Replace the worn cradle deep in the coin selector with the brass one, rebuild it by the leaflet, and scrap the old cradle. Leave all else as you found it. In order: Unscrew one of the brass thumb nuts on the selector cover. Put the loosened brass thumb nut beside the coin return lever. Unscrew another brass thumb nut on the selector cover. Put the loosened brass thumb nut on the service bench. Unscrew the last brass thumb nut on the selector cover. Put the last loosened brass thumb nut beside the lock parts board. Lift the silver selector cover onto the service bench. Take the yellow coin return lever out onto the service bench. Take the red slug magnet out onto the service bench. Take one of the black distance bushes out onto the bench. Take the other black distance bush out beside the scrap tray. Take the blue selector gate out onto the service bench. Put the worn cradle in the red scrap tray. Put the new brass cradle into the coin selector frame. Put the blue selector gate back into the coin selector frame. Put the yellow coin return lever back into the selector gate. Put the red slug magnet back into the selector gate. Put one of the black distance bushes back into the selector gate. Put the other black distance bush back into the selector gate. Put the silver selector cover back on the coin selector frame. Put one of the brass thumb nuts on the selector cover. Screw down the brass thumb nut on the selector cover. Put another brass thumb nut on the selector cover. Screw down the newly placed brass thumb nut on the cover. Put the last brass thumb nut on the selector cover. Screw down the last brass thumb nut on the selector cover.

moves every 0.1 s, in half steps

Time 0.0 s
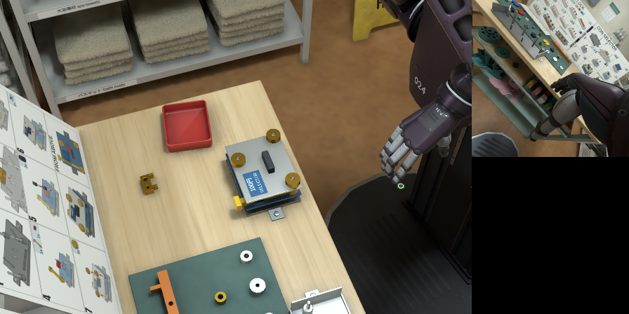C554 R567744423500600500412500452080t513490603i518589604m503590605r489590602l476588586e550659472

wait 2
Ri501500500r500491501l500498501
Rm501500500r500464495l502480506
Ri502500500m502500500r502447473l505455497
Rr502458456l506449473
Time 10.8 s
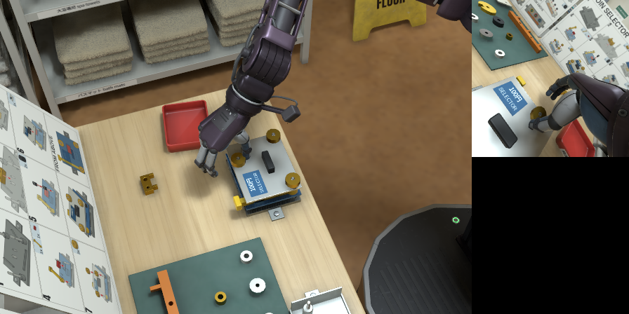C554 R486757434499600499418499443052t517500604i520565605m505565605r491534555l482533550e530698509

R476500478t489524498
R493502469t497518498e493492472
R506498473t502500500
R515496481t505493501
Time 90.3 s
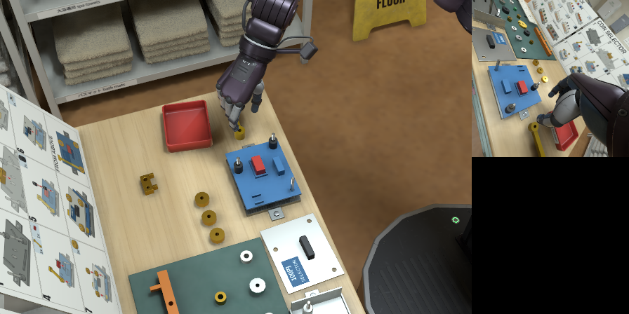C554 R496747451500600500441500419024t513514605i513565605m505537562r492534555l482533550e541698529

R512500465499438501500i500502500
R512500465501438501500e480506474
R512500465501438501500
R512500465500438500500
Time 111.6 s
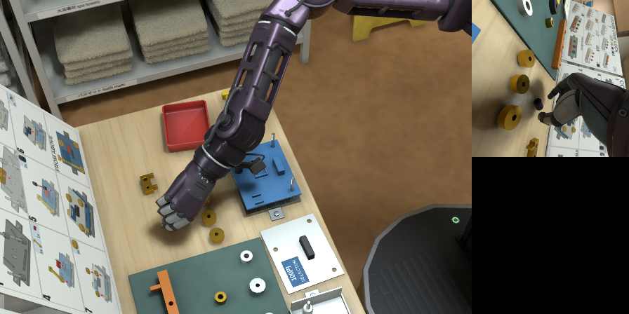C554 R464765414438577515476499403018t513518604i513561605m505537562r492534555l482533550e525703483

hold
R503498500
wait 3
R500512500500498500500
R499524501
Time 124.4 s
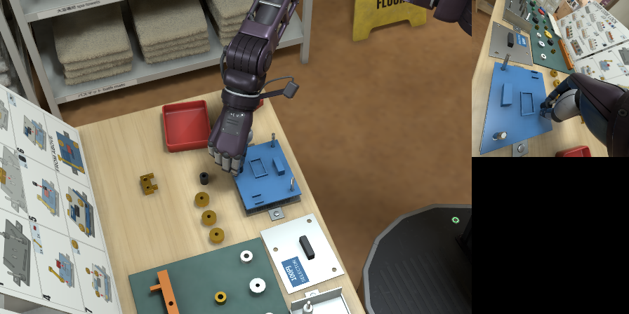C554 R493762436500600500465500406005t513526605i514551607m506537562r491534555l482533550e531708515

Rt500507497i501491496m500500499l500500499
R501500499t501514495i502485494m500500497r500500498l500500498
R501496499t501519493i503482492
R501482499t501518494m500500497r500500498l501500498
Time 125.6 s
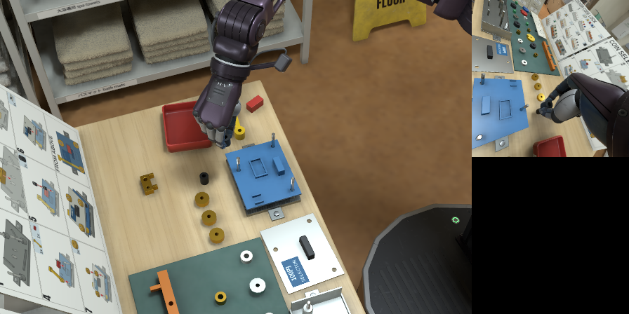C554 R486745438501600500452500412003t513527604i513549605m506537554r492534549l482533545e532701515

R422520529501550501500
R439550523500540503500
R462572515500526503500e491520489
R483584506
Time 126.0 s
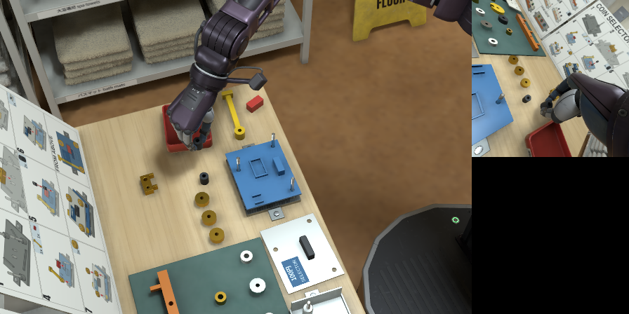C554 R475755443500600500432500427004t513527604i513549605m506538553r492535548l482534543e531703512

R496578502r500501499l500501500
R503564500500502500500
R503544500
R504526498
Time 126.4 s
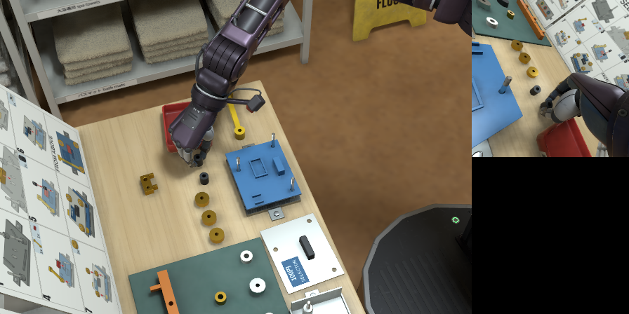C554 R474767443500600500431500428004t513527604i513549605m506538553r492536547l482535543e530708511

R503516497
hold
hold
R503498500
hold
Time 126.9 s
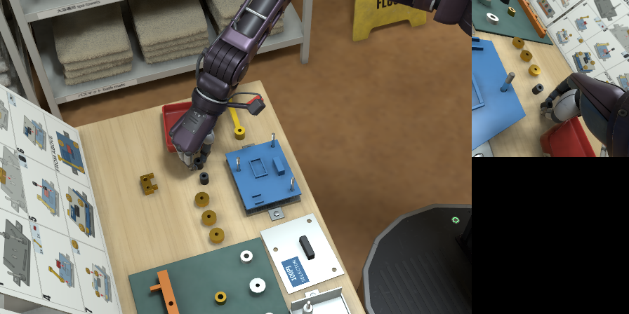C554 R474769443500600500431500428004t513527604i513549605m506538553r492536547l482535543e529709511

hold
hold
Rt501511497i502489496
Rt500503499i500497499
Rt500498500i500501500
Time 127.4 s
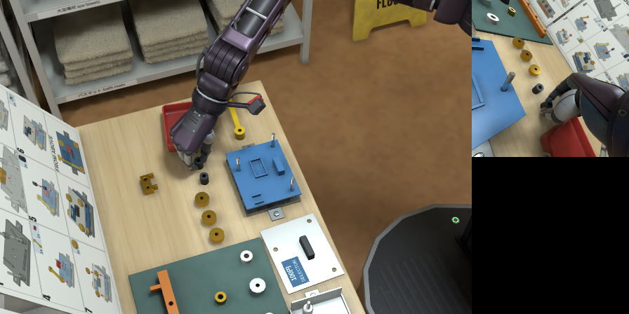C554 R474769443500600500431500428005t513526604i513550605m506538553r492536547l482535543e530709511

Rt500497500i499503500
Rt500495500i500506500m500500501r500500501l500500501
Rt500495500i500507500m500498503r500500503l501498502
Rt500498500i500505500m500497505r500499503l500499502
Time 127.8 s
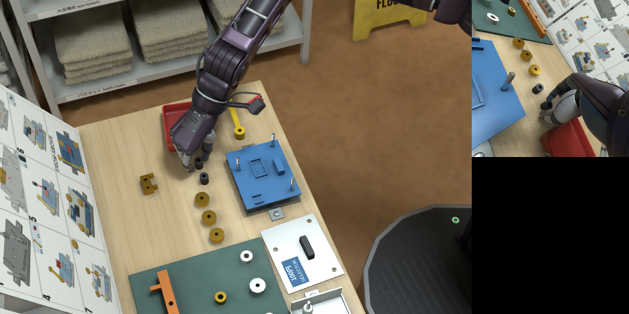C554 R474769443500600500431500428013t513521604i513557606m506537555r492535549l482534544e530709511

Rm500500505r500498505l500499504
R501492499m500500505r500499504l500499504
R501468499i500499500m499501504r500499504l500500503
R501444499m499500502r500500502
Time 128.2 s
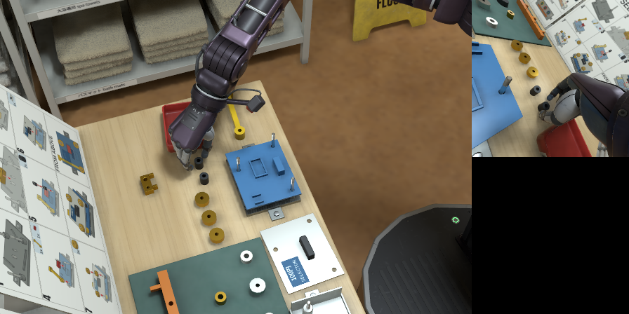C554 R474765443500600500431500428013t513521604i513557606m505536561r492534554l482533548e530708511

R503432500m500500502r500500502l500500501
R510428498500502500500l501499502e509464508
R527428494500510500500e512456511
R552436490500518500500
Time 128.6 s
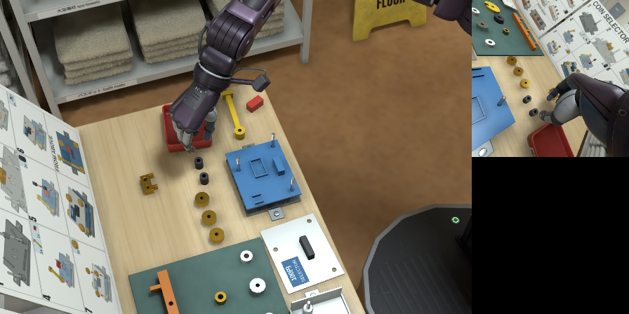C554 R477751442500600500428500431012t513521604i513557606m506536562r492534555l482533550e531701513

R584458485500532500500
R608480482500540500500
R619494479501546499500
R619504479501546499500
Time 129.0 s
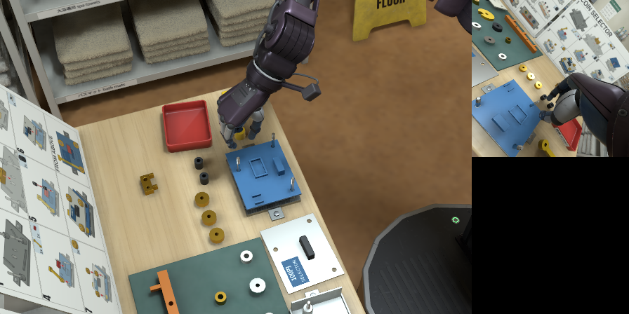C554 R498747439500600500412500453012t513521604i513557606m506536562r492534556l482532550e534695516

R602520479500540500500e493480472
R579538485500530500500e491478462
R542558492501516499500e489496468
R517566496e486516479
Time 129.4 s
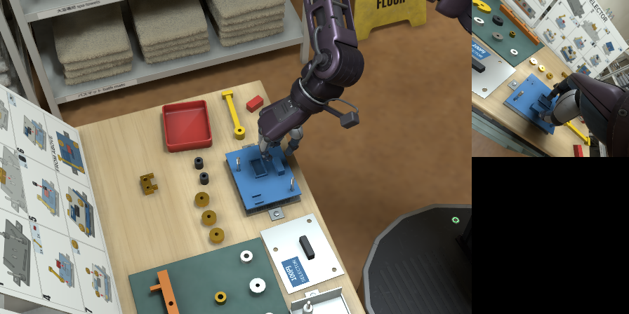C554 R511756437499600500405499469012t513521604i513557605m506536562r492534556l482532550e533692510

R504554498e488524489
R501532499
hold
hold
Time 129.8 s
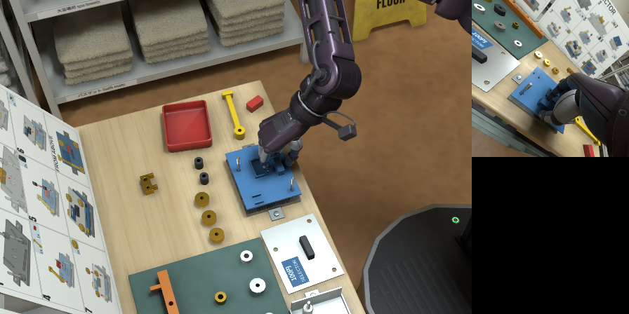C554 R511762437500600500405500469012t513521604i513557605m506536562r492534556l482532550e531695508

hold
R501500499
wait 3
Rt500504500i500495500
hold
Rt500504500i500494500
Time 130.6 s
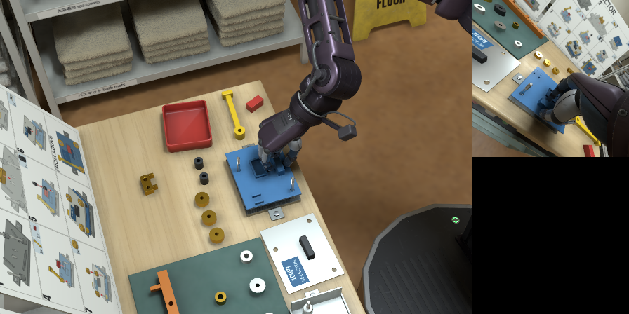C554 R511762436500600500405500469007t513525604i513553606m506536562r492534556l482532550e531695508

Rt500504500i500494500
Ri501494500
Rt500504500i501494499
Rt500501500i501496499
Rt500507498i501490497m500500499r500500499l500500499
Rt501514495i502484494m500500497r500500497l500500498
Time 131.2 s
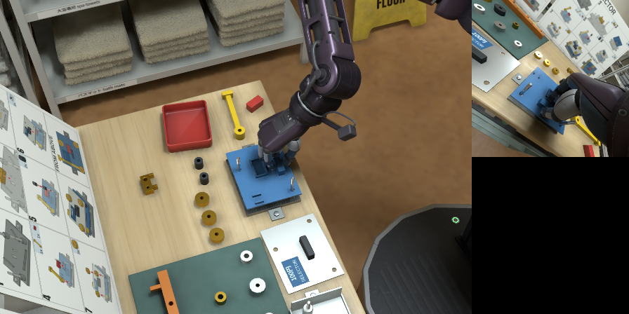C554 R510762436500600500405500469001t513528604i513548606m506536561r492534554l482533549e531695508

Rt502517493i504481491
R503496500499500501500m500500497l501500498
R504486498496500507500t502517494i504481492m500500497r500500498l501500498
R506474500496500513500r500500498
R506462500496500510500m500500497r500500498l500500498
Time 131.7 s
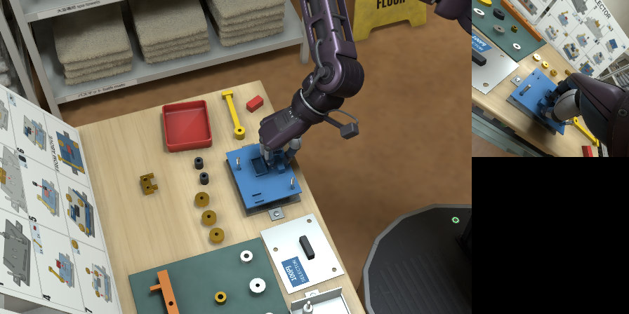C554 R510760436496600499405495469001t513529604i513548606m506536557r492534552l483533547e531695509

R503454500
R503452500i504480491m500500497r500500498l500500498
R503450500e515468508
R501450499r500500498l500501498
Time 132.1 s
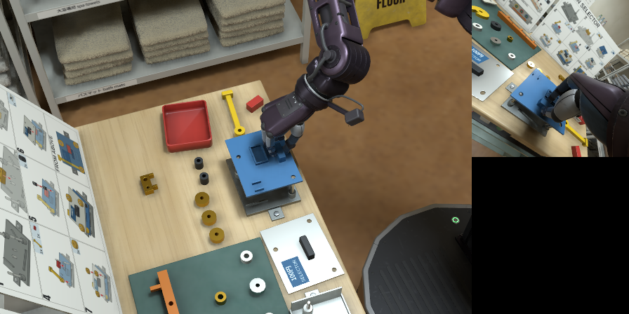C554 R511751437494600498405493469001t513529604i513548606m506536554r492534550l483533545e533690511

R498450496m500501499r499501498
R490448491
R471454482501500501500
R439472463
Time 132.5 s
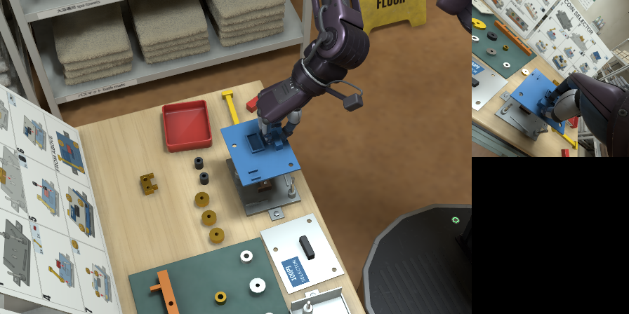C554 R508741435494600498405493469001t513529604i513547606m506537553r491534548l482534544e535685510

R410490448e480502447
R395498440e477506433
R394500441e477512428
R394500441499502501500e476520422
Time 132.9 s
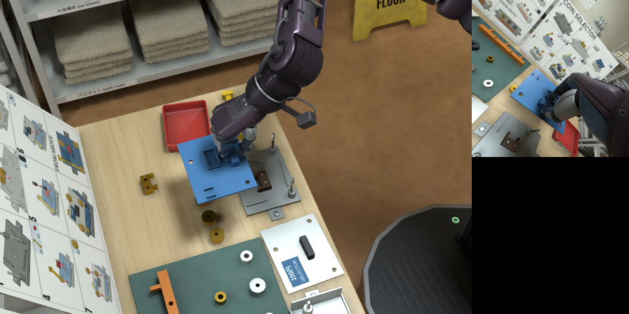C554 R491740426494600499405494469001t513529604i513547606m506537553r491534548l482534544e531686498

R397502441e479528419
R400510444e482536413
R411528449e485544416
R437556465
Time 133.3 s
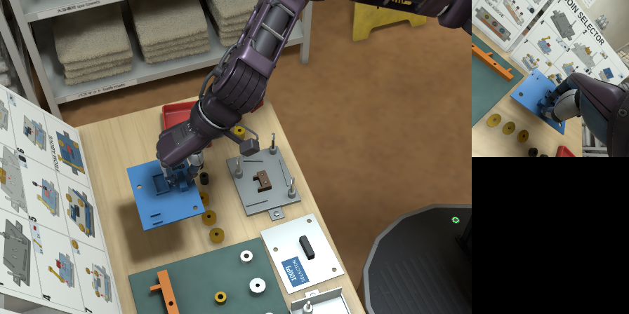C554 R469742414495600498405495470001t513529604i513547606m506537553r491534548l482534544e527693481

R466580480
R490592493
R500590497
R503570497
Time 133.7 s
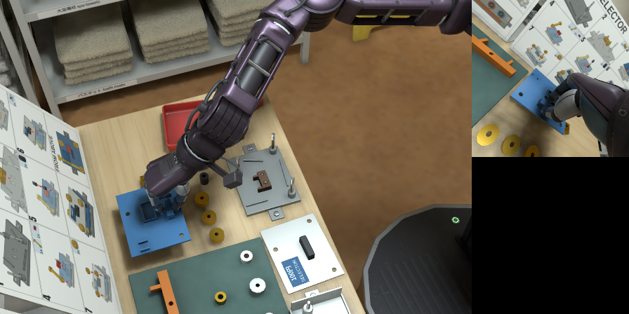C554 R464759411494600498405494470001t513529604i513547606m506537553r491534548l482534544e525703476

R503552500e497522492
R503532500
R503520500
hold
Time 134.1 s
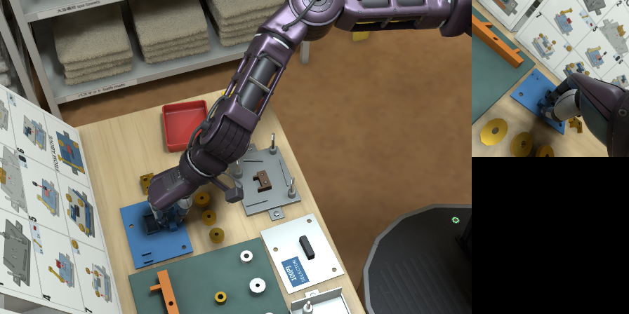C554 R464767411494600498405493470001t513529604i513547606m506537553r491534548l482534544e525707475

hold
Rt502515495i503483493m500500499r500501499l500501500
Rt501507498i502492497r500501500
Rt500499500i499500500m500500501r500499500l500499500
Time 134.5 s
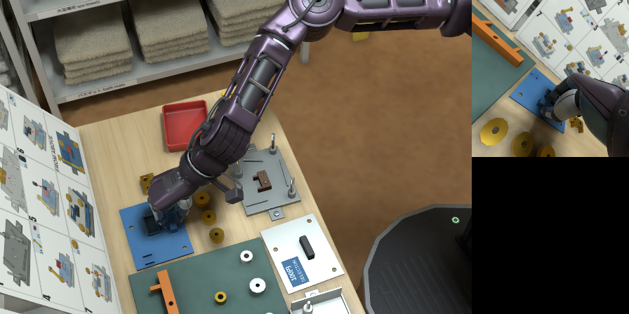C554 R464767411494600498405493470002t513528604i515548606m506537553r491535547l482534543e525707475

Rt500497500i498502500m500500501r500499500l500499500
Rt500496500i499504500
Rt500491500i499511499m500499502r500500502l500500501
Rt500493500i499510499m500498503r500500503l500501503
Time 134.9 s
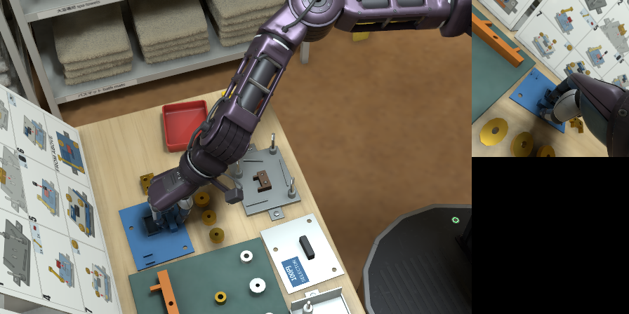C554 R464767411494600498405493470009t513523604i513553606m506537554r492534548l482533544e525707475

Rt499497500i499506499m500498504r500500506l501499504
Rm500500505l501500502
R501480499t500501500m500501505l500500501
R501456499r500500502l500500501
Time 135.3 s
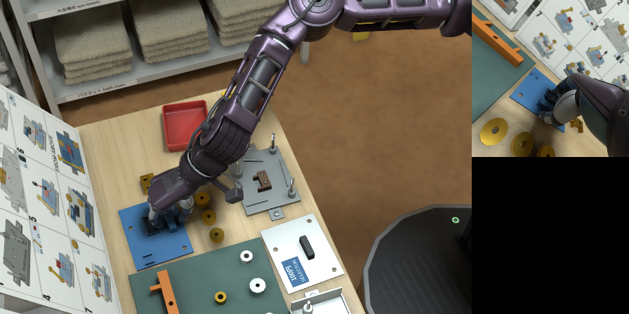C554 R464766411494600498405493470015t512520604i512559605m506536560r492534554l482533547e525707475

R504436498i500499500
R507430501m499500501l500500501
R523430510r500500501l500500501
R546434520501500499500l500500501
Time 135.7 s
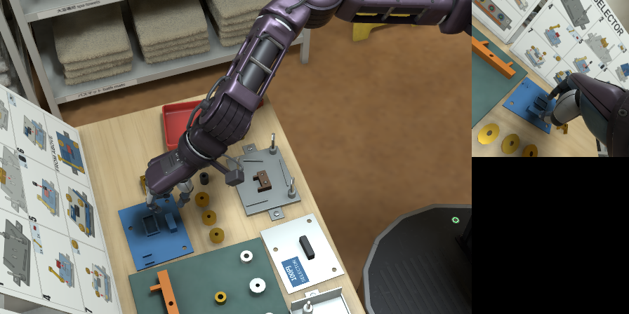C554 R465753412494600498405493470014t513520604i513558605m505536562r492534555l482533548e525700478

R573454536503500497500l501500501e512448562
R594476545503500494500e515454573
R606494553501500493500l500500501e516464577
R612498555501500493500l500500501
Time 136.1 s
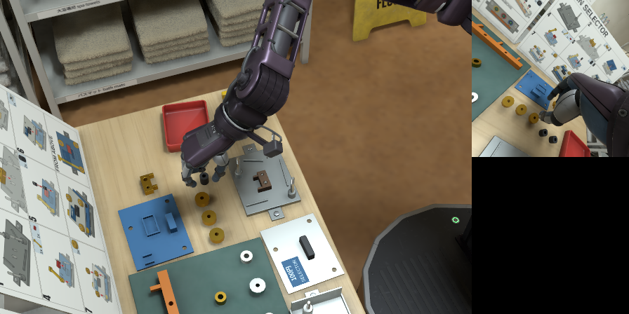C554 R482747420496600499405495470014t513520604i513558605m505536562r492534556l482533549e528691491

R612502555503500494500
R609506553504498493500
R581528539
R546558520e498518514
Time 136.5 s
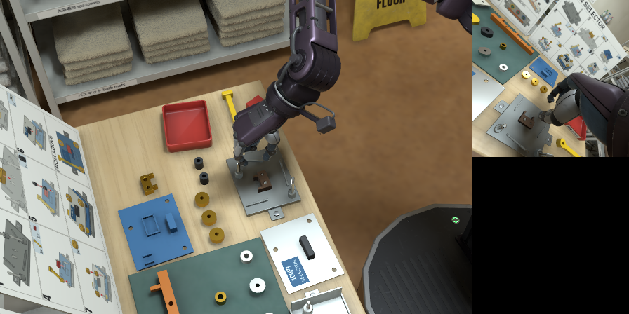C554 R502749431498600500405498469014t513520604i513558605m505536562r492534556l482533550e531689504

R519580506
R507580498
R504562498
R503540500
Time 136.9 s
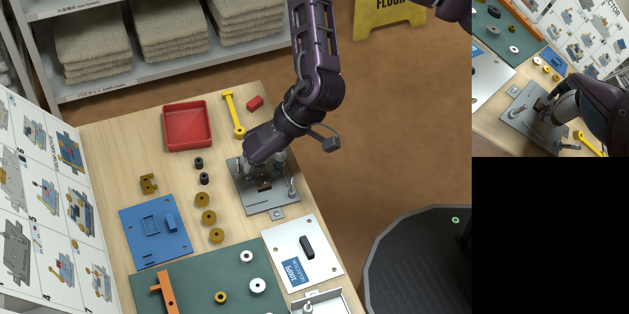C554 R504764431500600500405500469014t513520604i513558605m505536562r492534556l482533550e529696503

R503520500
hold
hold
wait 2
Rt500504500i500496500
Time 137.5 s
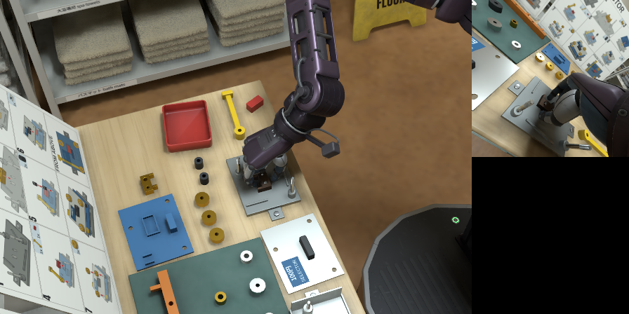C554 R504766431500600500405500469014t513520604i513558605m505536562r492534556l482533550e528698502

hold
Rt500504500
Rt500504500i500496500
hold
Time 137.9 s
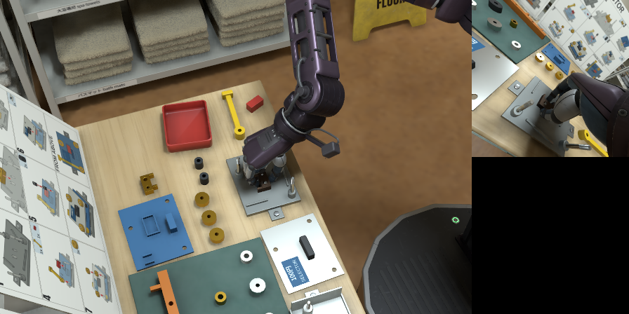C554 R504766432500600500405500469007t513525604i513553605m505536562r492534556l482533550e528698502

Rt500504500i500496500
Rt500499500i501496500
Rt500501500i500499500
Rt501507498i501495498r500500499l500500499
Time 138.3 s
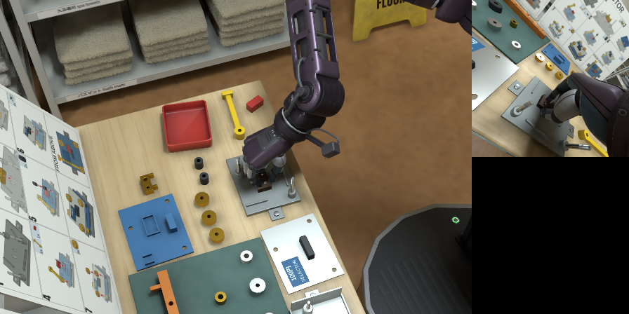C554 R504766431500600500405500469006t513525605i513552605m505536562r492534556l482533550e528698502

Rt501513496i501491496m500500498r500500497l500500498
R501496499t501514496i502488496m500500497l501500498
R501486499t501513496l501500498
R501472499m500500497r500500498l501500498
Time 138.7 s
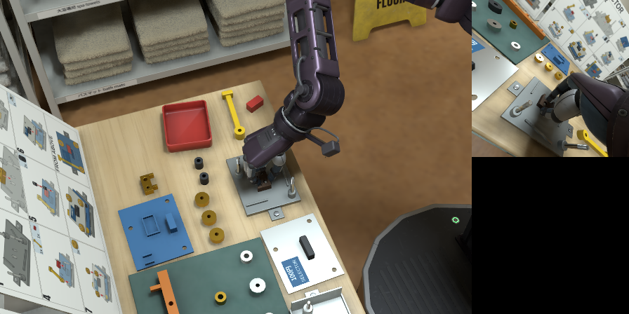C554 R504765432500600500405500469004t513527604i514551605m505536559r492534553l483533548e528698502

R501456499r500500498
R501446499m500500497r500500498l500500498e512466505
R501444499
R503444500m500500497r500500498l500500498
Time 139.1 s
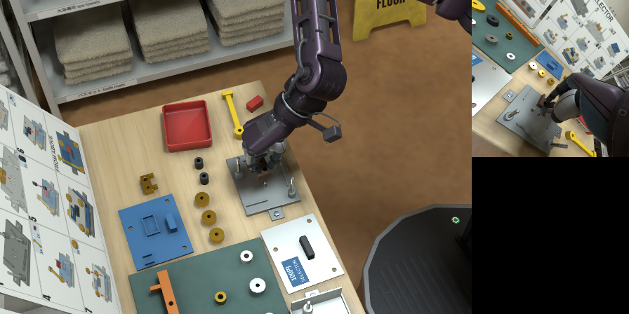C554 R504755431500600500405500469004t513527604i514551605m505537556r492533551l482533545e530692504

R496444504
R482450516500496500500
R454470542500488500500m500501498r500501498l500501499
R429490563500482500500
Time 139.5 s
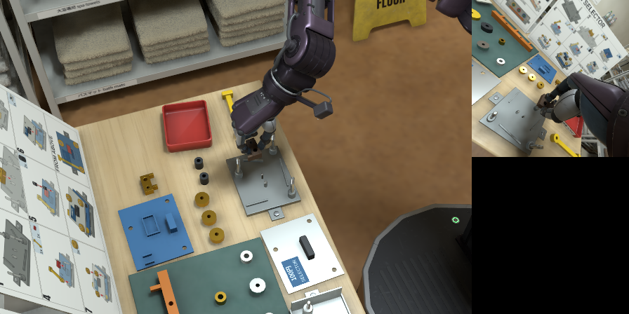C554 R498747437500600500407500464004t513527604i514551605m505537553r492534548l482534544e533689509

R415498576500480500500e520522561
R413500578500480500500
R413498578501478501500
R417506573501478501500
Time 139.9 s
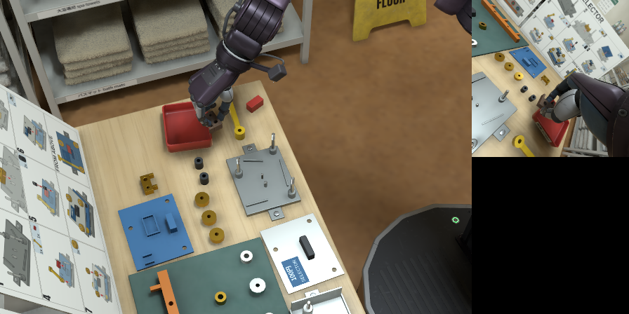C554 R480747453501600500413501451004t513527604i514551605m505538553r492534548l482534544e536694520

R424524569501480501500
R438546557500484503500
R462568536500490503500e493532502
R482576516
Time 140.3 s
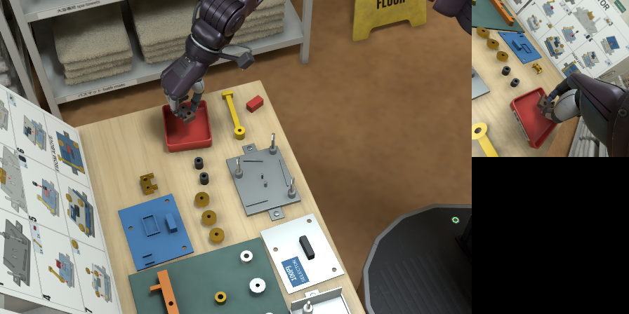C554 R469758463500600500418500443004t513527604i514551605m505538553r492534548l482534544e536701522

R496566504
R500548500
R503530500
R504518498
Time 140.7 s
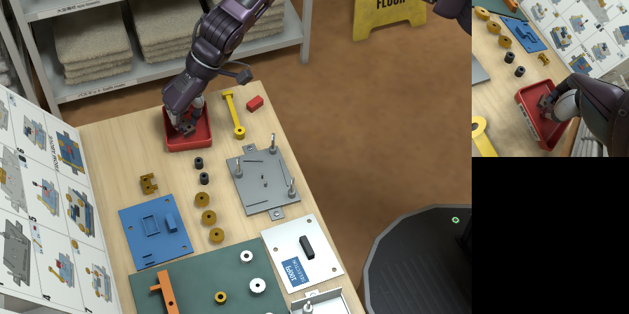C554 R469767463500600500418500443004t513527604i514551605m505538553r492534548l482534544e535706521

hold
hold
Rt502513496r500501499l500501499
hold
R501500499t502511496i501490496
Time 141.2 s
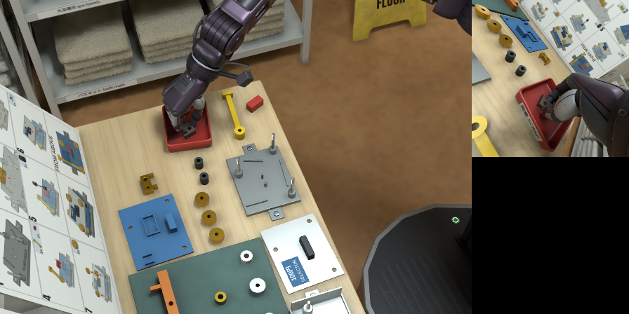C554 R469767463500600500418500443004t513527604i514551605m505538553r492535547l482535543e535706521

Rt501505499i500495499
Rt500499500i500501500r500499501l500499501
Rt499497500i500503500
Rt500496500i501504500
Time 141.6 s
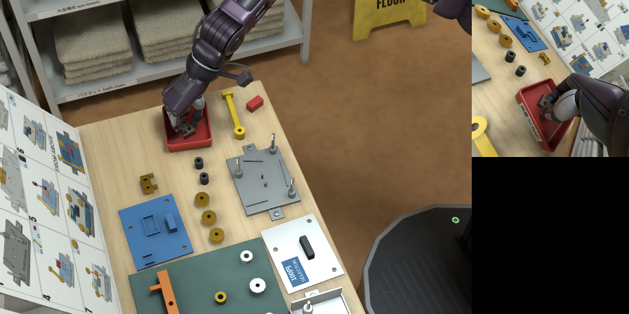C554 R469767463500600500418500443007t513525604i513553605m505538553r492534548l482534543e534706521

Rt500495500i500505500m500500502r500500502l501499502
Rm500499506r500501504l501499503
Rm500498506r500500504
Ri499501500m500499506l500501503
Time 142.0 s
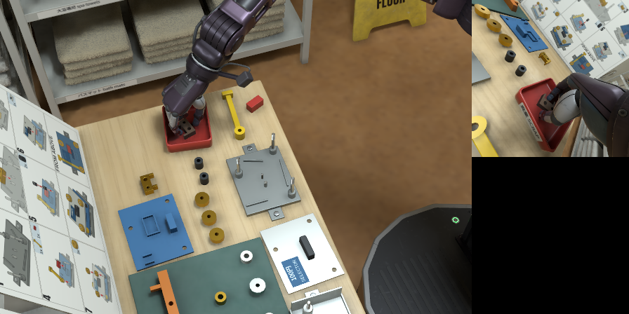C554 R469768463500600500418500443013t513521604i513557605m505536558r492534551l482533546e534706521

R500478494m500500502r499500502l500500503
R497452489500502500500m500500502
R484442464500508500500m500500502r500500502
R467452435500514500500l500500501
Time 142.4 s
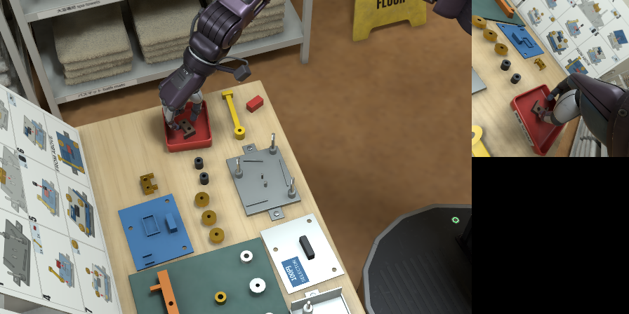C554 R467761461500600500417500445014t513520604i513558605m505536561r491534554l482533549e534703519

R453472409500518500500m500501501e461484403
R446488399500522500500m500501501r500500501e460494383
R447502401501522501500e467504376
R452512407501522501500
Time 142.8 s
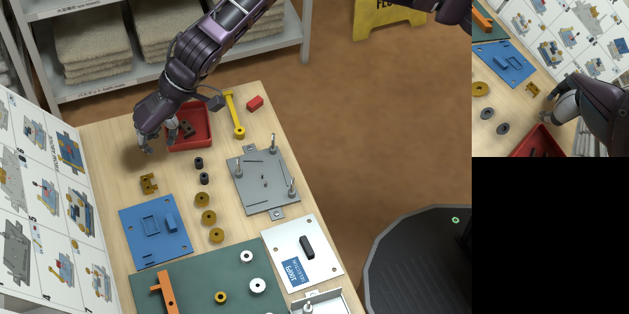C554 R457757442501600500410501457014t513520604i513558605m505536562r492534555l482533550e526702497

R464522432500516503500
R480528460500510503500
R492524485
hold
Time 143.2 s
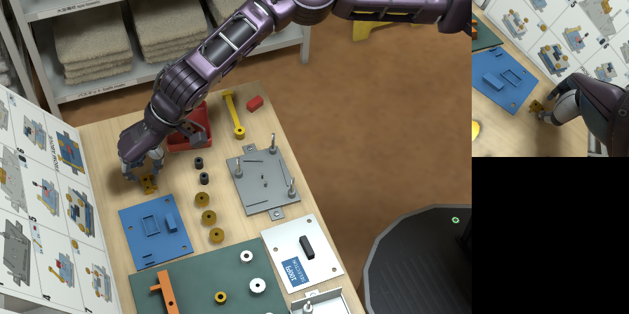C554 R452762432500600500407501464014t513520604i513558605m505536562r492534555l482533550e524707483

hold
hold
hold
R501516501500506500500
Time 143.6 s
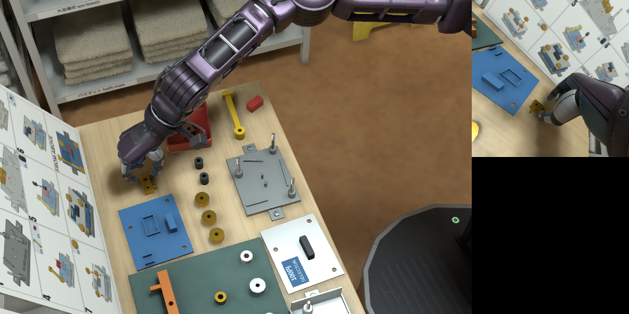C554 R451763433500600500407500464014t513520604i513558605m505536562r492534555l482533550e524707483

R501532501500510500500
R501532501
R503520500
hold
